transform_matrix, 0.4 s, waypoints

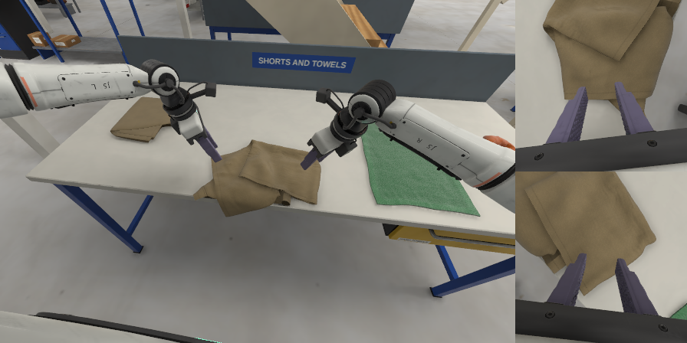R 594 -83 925, 30 21 -93, 65 -76 4, 46. L 590 213 924, 20 -24 -95, -87 -48 -6, 43. Base. Head 9 49. Camera 147 12 1366, 65 10 -75, 15 -99 0
right matrix: 0.697 0.649 0.303 0.594 0.614 -0.760 0.214 -0.083 0.369 0.037 -0.929 0.925; gripper: 0.046
left matrix: 0.445 -0.873 0.200 0.590 -0.841 -0.484 -0.242 0.213 0.308 -0.061 -0.950 0.924; gripper: 0.043
base: 0.000 0.000 0.000
head: 0.152 0.851

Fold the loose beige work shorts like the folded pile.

right matrix: 0.815 0.444 0.373 0.564 0.412 -0.896 0.166 -0.067 0.408 0.018 -0.913 0.919
left matrix: 0.519 -0.823 0.233 0.553 -0.753 -0.569 -0.331 0.241 0.405 -0.004 -0.914 0.918; gripper: 0.050
